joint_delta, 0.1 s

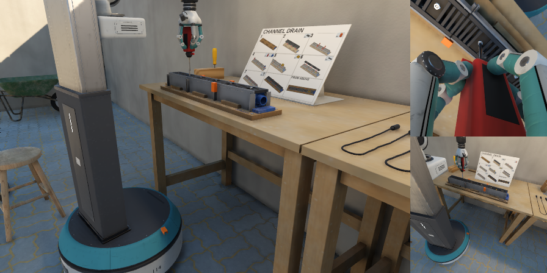R joints 26 7 139 1 35 -94, 365 -152 1071, 0 2 -100, 38 92 2, 39, tips 0 -23 145, 27 -8 145, 20 25 147, -15 25 146, -14 -16 142. Torso joints 823. Base. Camera -493 -1157 1100, 65 68 -34, 72 -69 -1

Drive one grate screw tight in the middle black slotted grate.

R500497498497508468485t503516491i468515477m475469476r517478485l498520498 B500500500
